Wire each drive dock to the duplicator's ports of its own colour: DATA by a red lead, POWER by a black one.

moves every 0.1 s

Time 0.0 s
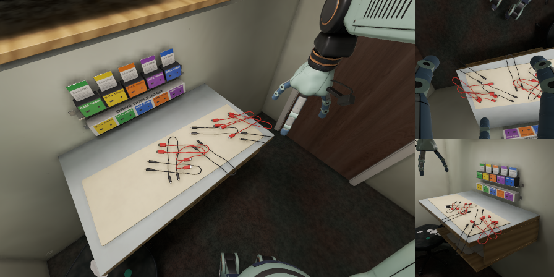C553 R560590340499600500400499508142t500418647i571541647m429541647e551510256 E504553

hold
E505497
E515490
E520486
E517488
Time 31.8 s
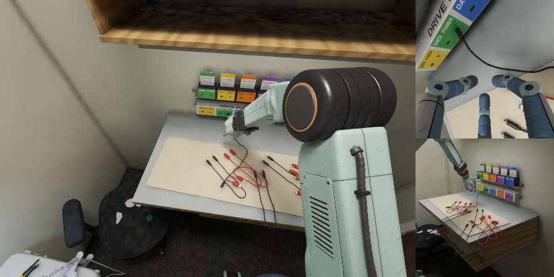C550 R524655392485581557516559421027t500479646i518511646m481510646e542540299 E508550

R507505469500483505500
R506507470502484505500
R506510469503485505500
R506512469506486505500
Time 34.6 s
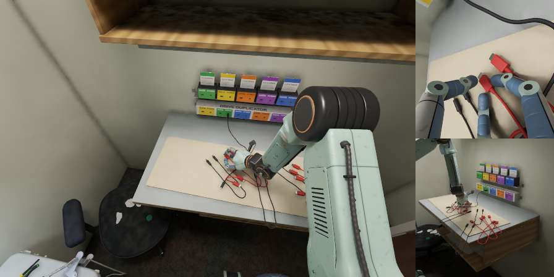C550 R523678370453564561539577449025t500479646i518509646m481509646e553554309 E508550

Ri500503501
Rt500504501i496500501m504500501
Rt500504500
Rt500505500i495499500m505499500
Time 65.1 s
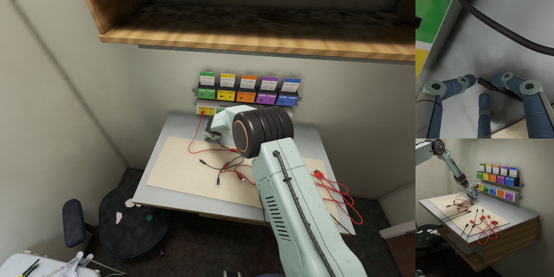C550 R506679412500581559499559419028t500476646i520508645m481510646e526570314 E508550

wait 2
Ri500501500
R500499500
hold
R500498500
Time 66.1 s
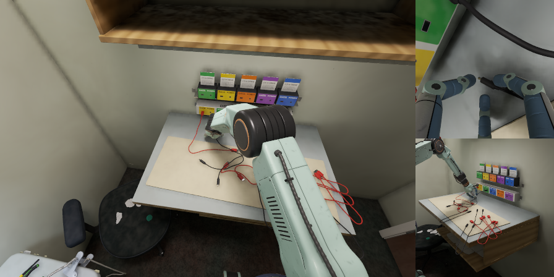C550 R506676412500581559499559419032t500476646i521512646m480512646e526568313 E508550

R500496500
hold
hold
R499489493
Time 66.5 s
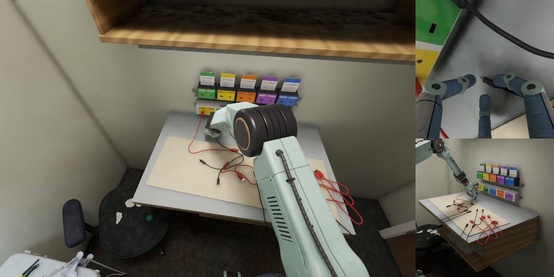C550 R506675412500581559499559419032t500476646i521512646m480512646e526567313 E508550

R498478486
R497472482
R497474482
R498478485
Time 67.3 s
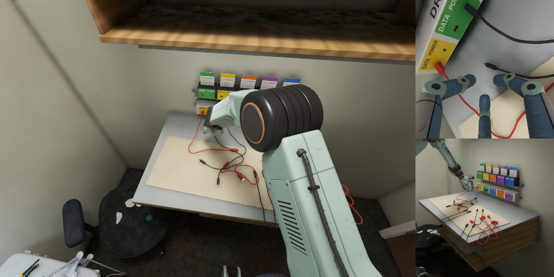C550 R504660402500581559499559419032t500476646i521512646m480512646e527551304 E508550

hold
hold
B498505500
B494512500
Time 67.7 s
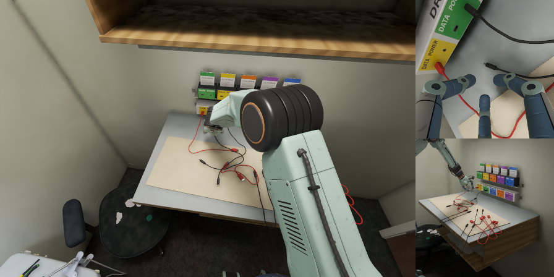C550 R504660402500581559499559419032t500476646i521512646m480512646e526551304 E508550

B490521500
B487527500
B485530500
B485529500
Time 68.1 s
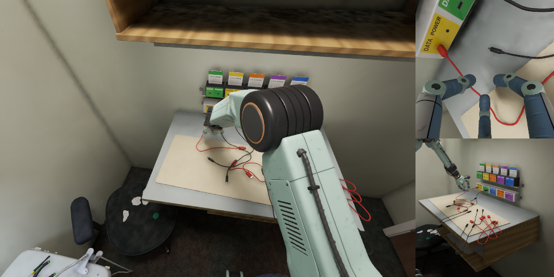C550 R504660402500581559499559419032t500476646i521512646m480512646e527551304 E508550

B487526500
B491520500
B495512500
hold
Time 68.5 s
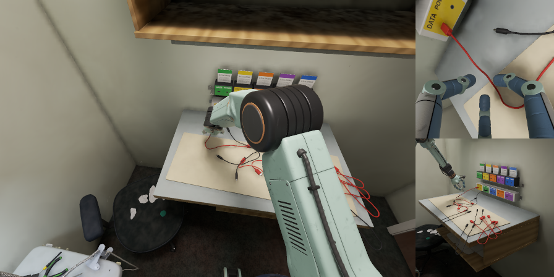C550 R505659402501581559500559419032t500476646i521512646m480512646e528551305 E508550

hold
hold
hold
hold
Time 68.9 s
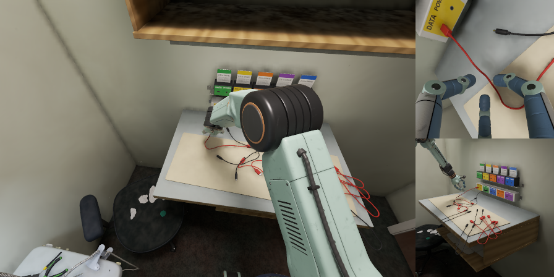C550 R504660402500581559499559419032t500476646i521512646m480512646e527551304 E508550

hold
hold
R506502501499498502500t500503500i498499500m502499500
R511503502499495503500t500505500i497498500m504498500
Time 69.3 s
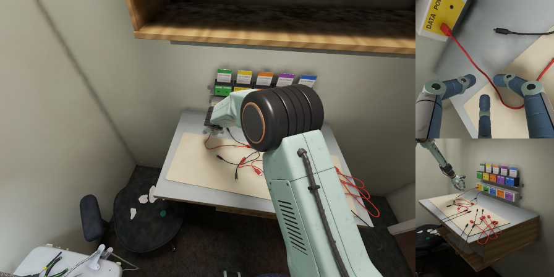C550 R505660402499581558500558419031t500477646i520511646m480512646e528551305 E508550

R517504504501493504500
R520505505502493504500t500503499i496498499m504498499
R524508505503492504500t500510496i487493494m513492494
R526509505505491504500t500503499i497499499m503498499
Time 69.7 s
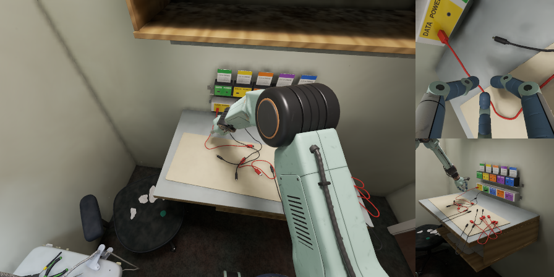C550 R513662404488579560505561421016t500483645i514508644m487508645e535552307 E508550

R527510505507491504500t500497502i503502502m497502502
R523510505508493503500
R519510504509495501500
R516510504509496499500t500499500
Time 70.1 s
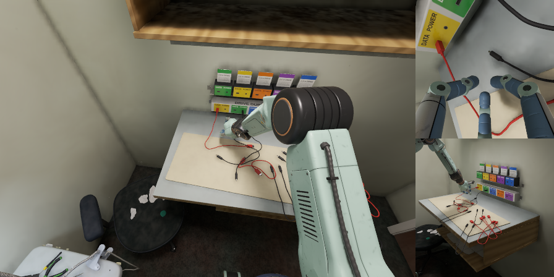C550 R523666406478571567511570429022t500481647i516510646m484509646e543555309 E508550

R515511503509497496500
R515513503508499496500
R513513503505500497500
R509510502502500498500
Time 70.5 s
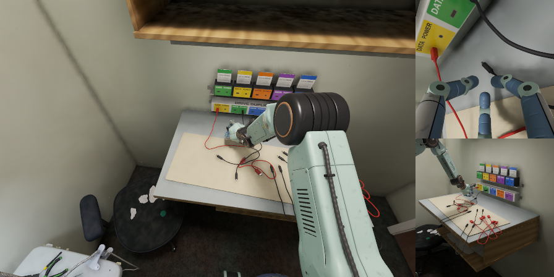C550 R529671408480565573516576437022t500481647i517510646m484510647e546560312 E508550

hold
hold
hold
R497502510
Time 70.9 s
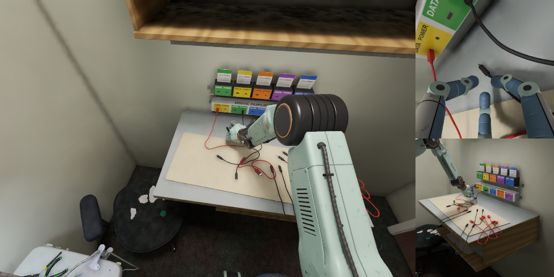C550 R530672408480564574517576438022t500481647i517510646m484510647e547561313 E508550

R495505521
R494507523500501500500
R495508520
R496509514
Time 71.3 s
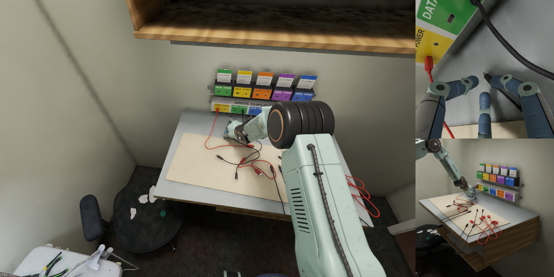C550 R528675417481565574516576438022t500481647i517510646m484510647e545567315 E508550

R498510510
R499509505
R500508502
R500507500
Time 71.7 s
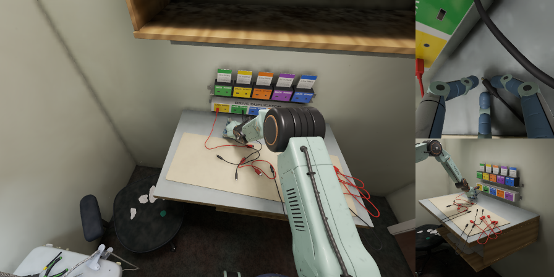C550 R527679419481564574516576438022t500481647i517510646m484510647e545572317 E508550

R500505500
R500504500
R500504500i500501501
Ri500502501
Rm499503501
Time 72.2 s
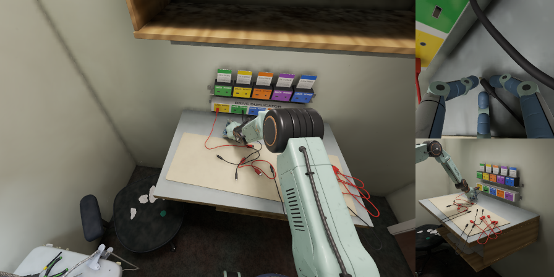C550 R528680420481564574516577438021t500481647i516507646m484507646e545573318 E508550

Ri490497500m511496499
Ri481491490m519491490
Ri483492491m517492491
Ri487498493m513497493
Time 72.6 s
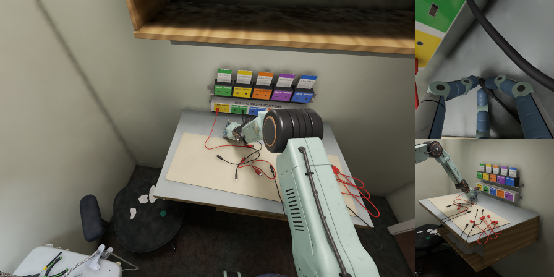C550 R528681419481564574516576438012t500481647i511501644m489501644e545574317 E508550

Ri488501495m513500494
hold
hold
hold
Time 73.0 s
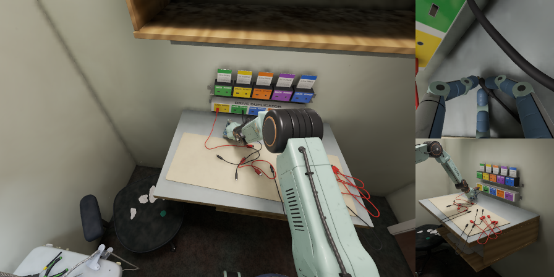C550 R528681419481564574516577438012t500481646i512503645m490502644e545574318 E508550

hold
hold
R500498500
R500495500
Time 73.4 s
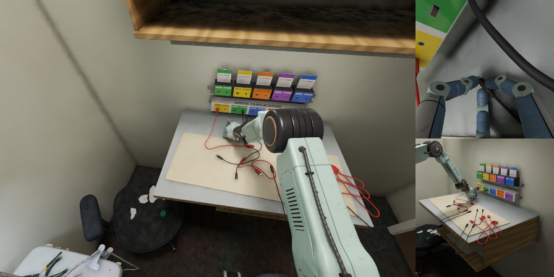C550 R528680419481564574516577438012t500481646i512503645m490502644e545573317 E508550

R500492500
R500489500
R500485500
R500483500
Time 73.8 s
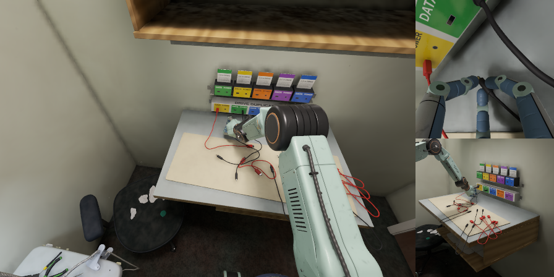C550 R528675419481564574516577438012t500481646i512503645m490502644e545570316 E508550

R500483500
R500484500
R500490500
R500496500
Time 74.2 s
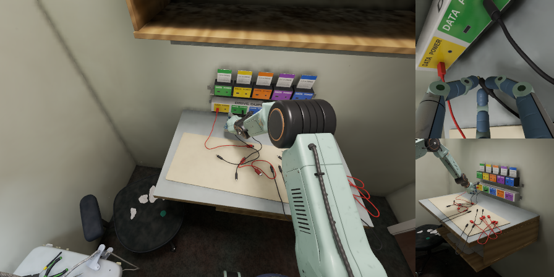C550 R528669419481564574516577438012t500481646i512503645m490502644e545565315 E508550

hold
hold
Ri480493486m520494486
Ri479492486m521493486
hold
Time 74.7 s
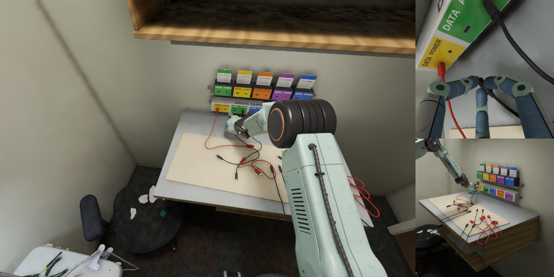C550 R528669419481564574516577438011t500481646i511500643m490499642e545565315 E508550

Ri480497488m519498489
hold
Rt500501500m518500490
hold
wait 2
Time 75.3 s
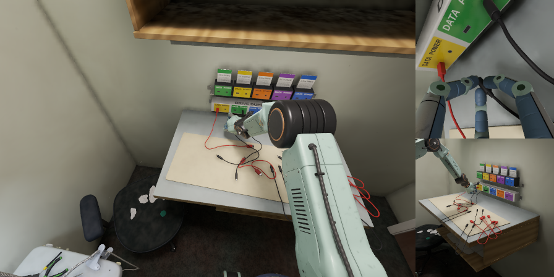C550 R528669419481564574516577438011t500481647i511500643m491498642e545565315 E508550

R499497495496501502500
R497493489492503503500
R495488485490507502500
R492486485489510500500
